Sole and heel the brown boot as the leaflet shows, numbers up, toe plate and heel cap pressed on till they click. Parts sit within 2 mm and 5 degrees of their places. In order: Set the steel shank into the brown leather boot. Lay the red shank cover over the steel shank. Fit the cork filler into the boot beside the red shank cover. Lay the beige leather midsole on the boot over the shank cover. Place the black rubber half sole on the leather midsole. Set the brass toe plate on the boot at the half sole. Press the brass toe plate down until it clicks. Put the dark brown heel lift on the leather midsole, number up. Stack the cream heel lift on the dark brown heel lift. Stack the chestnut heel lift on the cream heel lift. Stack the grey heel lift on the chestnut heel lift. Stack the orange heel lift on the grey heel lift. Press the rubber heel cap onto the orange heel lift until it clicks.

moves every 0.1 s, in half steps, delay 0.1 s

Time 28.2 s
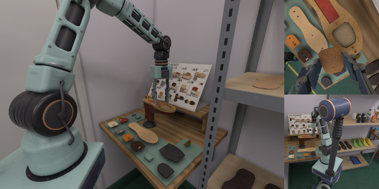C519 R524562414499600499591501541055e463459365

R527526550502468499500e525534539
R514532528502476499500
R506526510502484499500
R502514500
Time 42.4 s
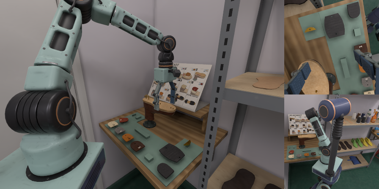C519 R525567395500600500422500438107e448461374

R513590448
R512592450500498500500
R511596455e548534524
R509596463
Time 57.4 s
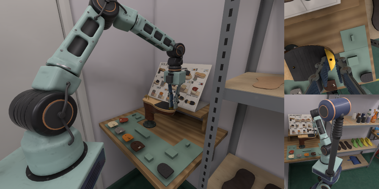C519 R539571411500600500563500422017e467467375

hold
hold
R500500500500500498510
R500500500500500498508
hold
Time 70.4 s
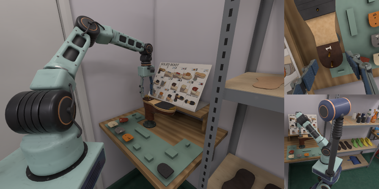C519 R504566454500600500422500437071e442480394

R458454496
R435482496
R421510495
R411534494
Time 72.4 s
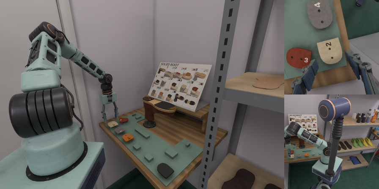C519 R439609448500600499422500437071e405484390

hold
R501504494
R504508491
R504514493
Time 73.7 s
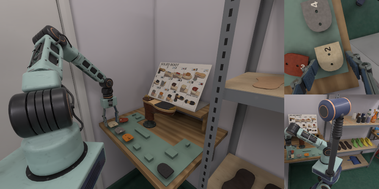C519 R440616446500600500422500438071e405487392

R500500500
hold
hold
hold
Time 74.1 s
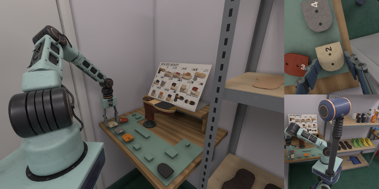C519 R440616446500600500422500438061e405487392

R500500500500500500491
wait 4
R502490500
R504476501
R514456501
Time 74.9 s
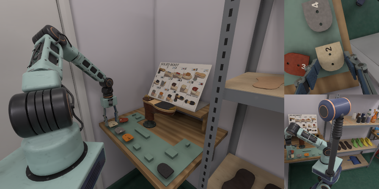C519 R440614446500600500422500438060e405486391

R526440502
R540426504
R554418507
R564418508
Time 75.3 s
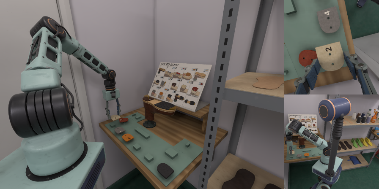C519 R447600447500600500422500438060e408480388

R568422508
R572424508
R574428508
R576428508e535492500
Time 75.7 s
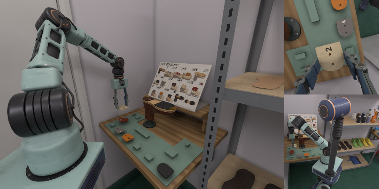C519 R464581449500600500422500438060e418473386

R576430508
R576432510
R580434509
R584438510
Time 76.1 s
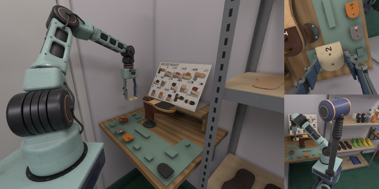C519 R481566452500600500422500438060e428473387

R582444510
R578458509
R572476508
R556504508
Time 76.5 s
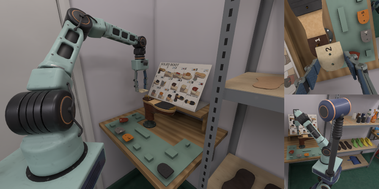C519 R496557454500600500422500438060e437474389

R540526506
R522530503
R508524502
R500514500
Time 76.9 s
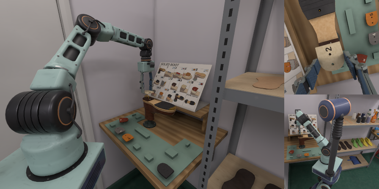C519 R504562455500600500422500438060e444479393

hold
hold
hold
R500502498
R500506498
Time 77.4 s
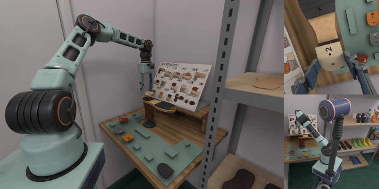C519 R504563455500600500422500438060e444479393

R500514498
R500522500
R500528500
R500528500
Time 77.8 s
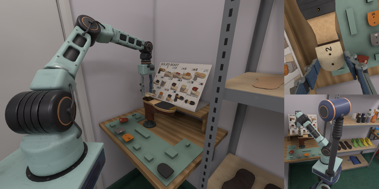C519 R504566455500600500422500438060e443480394

R500526500
R500522500
R500512500
hold
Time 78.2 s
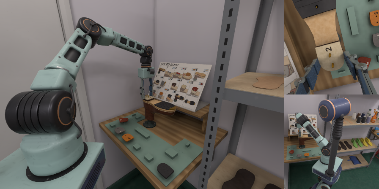C519 R504571454500600500422500438060e443481395

hold
R500500500500500500510
R500500500500500500508
hold
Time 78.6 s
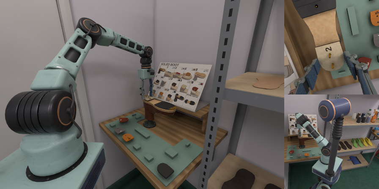C519 R504572454500600500422500438065e443481395

hold
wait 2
R500490500
R498478501500498500509
R489462501500490500500e489488493
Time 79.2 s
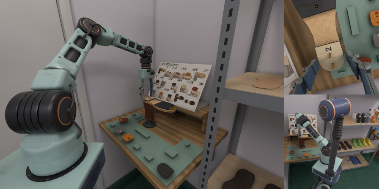C519 R504570454500600500422500438069e443480394

R479454503500480500500
R459462506500476500500
R443480507500474500500
R423504510498468500500
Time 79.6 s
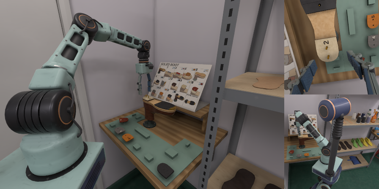C519 R497562455500600500432500427078e438476391

R413522511498462500500
R408538512500460500500
R410550513500458500500
R419562511500458500500
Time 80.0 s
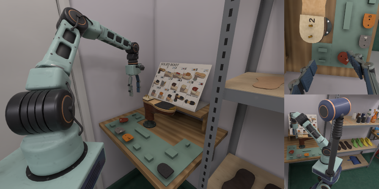C519 R478568457500600500456500410078e429473388

R428572509500460500500
R438580507500458500500
R451586506500458500500
R464594505500460502500e489534526
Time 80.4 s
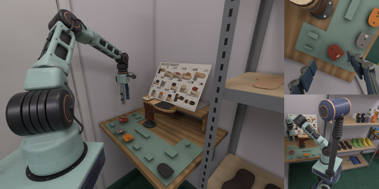C519 R464584459501600500486500401078e425477391

R472598503500460502500e497540530
R483586502500464500500
R492570500500472500500
R496548501500480500500
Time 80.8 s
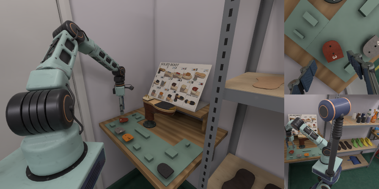C519 R458604460500600500514499401078e425485397

R498530501502488500500
hold
R502502499
R500500500500500500500
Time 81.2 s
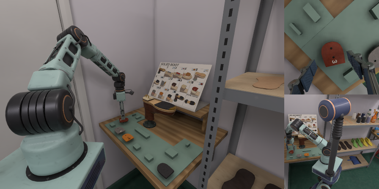C519 R458609460500600500522500402078e426486398

hold
R500502500
R503510497
R504520493500502500500
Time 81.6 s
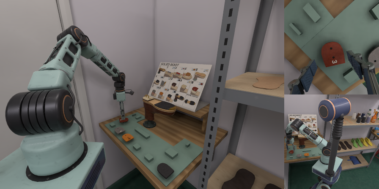C519 R458610460500600500522500402078e426487398

R503526495
R500526498500502500500
R500520498
R500512500
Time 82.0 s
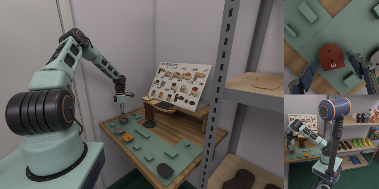C519 R458615459500600500521500402078e426489400

hold
hold
R500500500500500500473
hold
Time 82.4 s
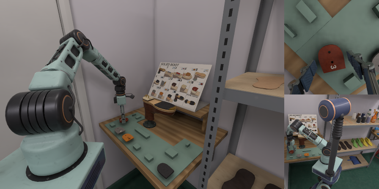C519 R459616459500600500521500402078e427490400

hold
hold
hold
hold
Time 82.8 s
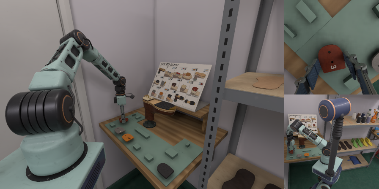C519 R459616459500600500521500402059e427490400

hold
hold
R500488500
R500474498500496500500
R502454499500482500500
